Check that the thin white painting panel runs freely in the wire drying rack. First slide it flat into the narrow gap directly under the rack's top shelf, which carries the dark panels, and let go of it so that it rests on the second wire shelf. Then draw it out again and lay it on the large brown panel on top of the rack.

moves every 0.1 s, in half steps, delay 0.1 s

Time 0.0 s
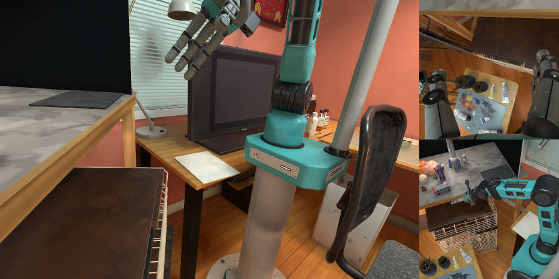C520 R496495328458571443456539581106t500436622i519562623m500562623r481562623

hold
R497506510502500501500
R493516525508500502500
R484532550514502502500
R477550577522502504500
R476562595526502503500
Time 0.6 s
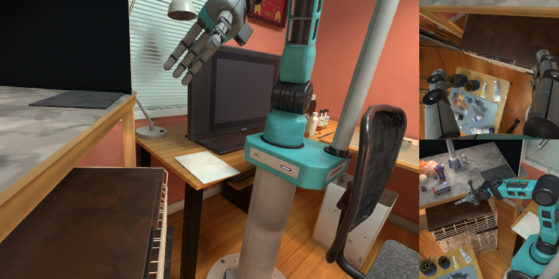C520 R492503341456577453456527585106t500436622i519562623m500562623r481562623

R478566606529502502500
R478566610529502500500
R482566611528500497500
R486564612526500497500
R492564614524500494500
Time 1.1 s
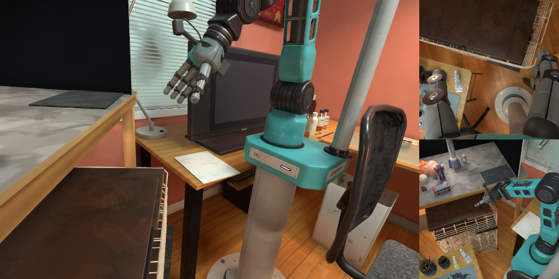C520 R488520368457586471456508590106t500436622i519562623m500562623r481562623

R496564615523498492500
R498564613523498490500
R503562613522498487500
R508562614518498486500
R512562615516496486500
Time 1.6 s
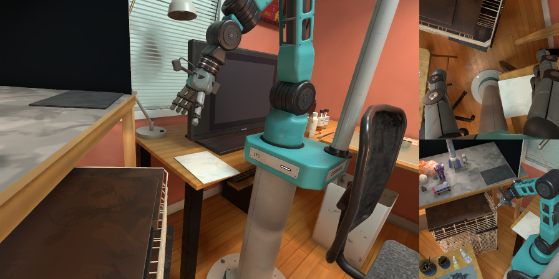C520 R489539403468594489454495589106t500436622i519562623m500562623r481562623

R515562614514496485500
R519560613513496483500
R523560614511496482500
R527560613509494482500
R532560610505494481500
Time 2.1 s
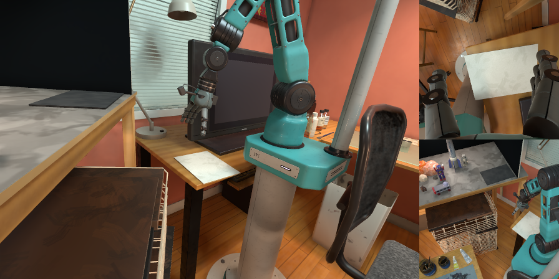C520 R494554431483598496449494586106t500436622i519562623m500562623r481562623

R536560611503494480500
R538560612499494479500
R542558607497494481500
R541556600495494482500
R536546580495494486500
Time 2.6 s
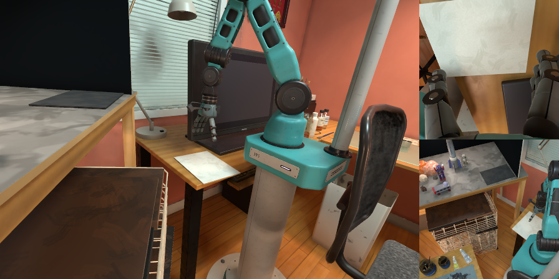C520 R506570460501600494444506583106t500436622i519562623m500562623r481562623

R526532557496496491500
R514518531497498495500
R505508512
hold
hold
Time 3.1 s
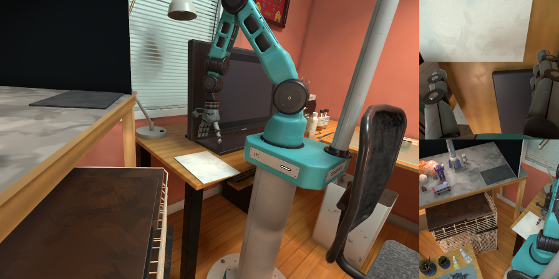C520 R509575468506599491443511581106t500436622i519562623m500562623r481562623

R502518509
R504542518
R505564526
R506576531
R506572524
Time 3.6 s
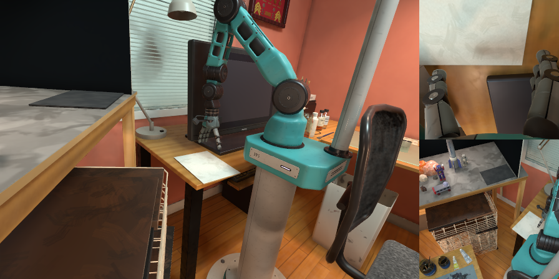C520 R511587473506599491443511581106t500436622i519562623m500562623r481562623

R503556511
R501538498
R499524487
R496512470
R497504451
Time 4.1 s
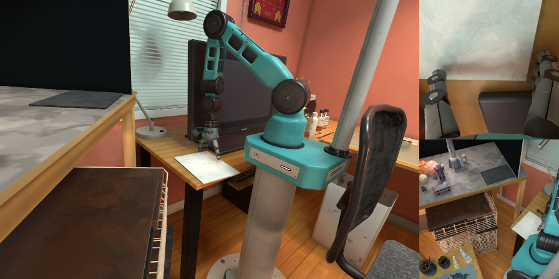C520 R510597470505600492443510582106t500436622i519564623m500564622r481564622

R496504439
R496502432499500498500i500498501m500498501
R496502431i500497501m500497501r500497501
R496502432
R496502439m500496502r500496502
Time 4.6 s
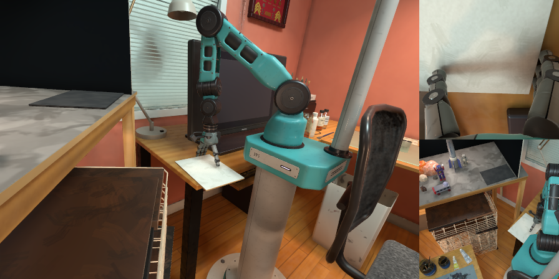C520 R509597455506600493443509582106t500436622i519564622m500564622r481564622

R498498448i500496502
R499482466m500496502r500496502
R499464487
R499456502i500500499m500499500r500499500
R501460504i500501499m500501499r500501499
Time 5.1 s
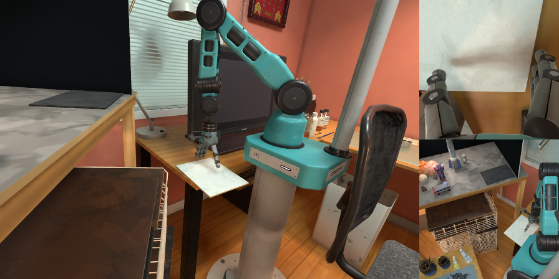C520 R509590448506599492443510582106t500436622i519561624m500561624r481561624

R501476502i500502499m500502499r500502499
hold
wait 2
Rt500498498i500497500m500499500r500498500
Ri500486504m500487504r500487504
Ri500485504m500484504r500485504
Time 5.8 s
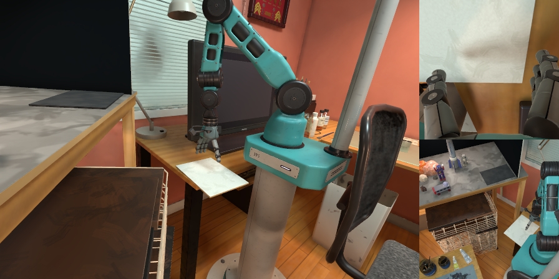C520 R509587448506599492443511581106t500435621i519558624m500559624r481559624

Rt500500499i500484504m500484504r500484504
Rt500502500i500484502m500484502r500484502
Rt500503500i500484501m500484501r500484501
Rt500504501i500484501m500484501r500484501
Rt500506501i500484499m500484499r500484499
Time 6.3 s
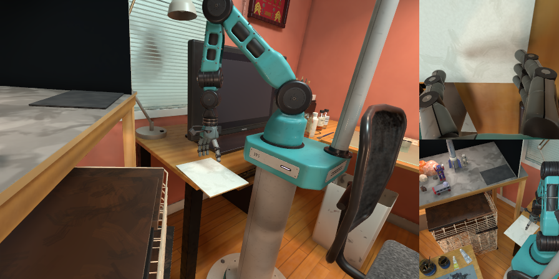C520 R509587448506599492443511581080t500438621i519532628m500532628r481532628

Rt500508502i500485499m500484499r500484499
Rt500510501i500485498m500485498r500485498
Rt500511501i500485497m500485497r500485497
Rt500509500i500485496m500485496r500485496
R499498498i500486495m500486495r500486495
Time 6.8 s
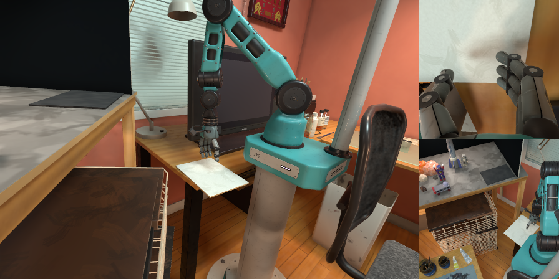C520 R509587448506599492443511581047t500449622i519511625m500511625r481511625

R492498485503500503500i500486494m500486494r500486494
R482496466507500506500i500487494m500487494r500487494
R473492439514500510500i500490494m500490494r500490494
R465490416521500516500i500493495m500493495r500493495
R468488402530500520500i500496496m500496496r500496496
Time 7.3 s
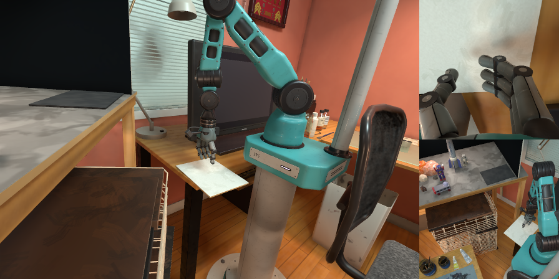C520 R503586436499600502443498582027t500452622i519494616m500494617r481494617

R478486399535500524500i500497496m500497496r500497496
R496486401536498526500i500497496m500497496r500497496
R511490412538498529500i500497496m500497496r500497496
R530494421544500530500i500498496m500498496r500497496
R548498430547500533500i500498496m500498496r500498496
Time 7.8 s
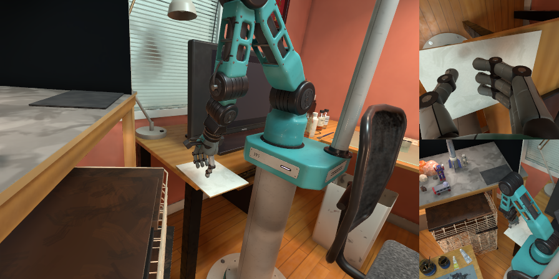C520 R503583412475590536448456573022t500452622i519489610m500489611r481489611

R566504439548500536500i500498496m500498496r500498496
R581512452548500536500i500498496m500498496r500498496
R589524468548500536500i500498496m500498496r500499496
R587538486547498533500i500498496m500498496r500499496
R572544501540498527500i500499496m500499496r500499496
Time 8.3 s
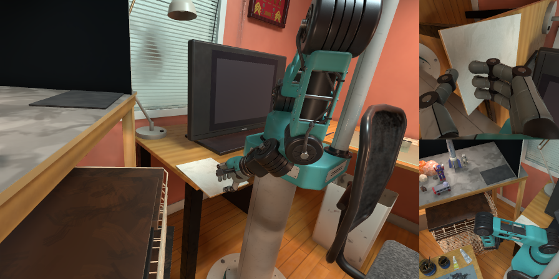C520 R525588402449548571472413539019t500452622i519486604m500486604r481486604

R549538509528500520500i500499496m500499496r500499496
R528526510516502511500i500499496m500499496r500499496
R511512505507500504500
R501504502502500501500m500500498
hold
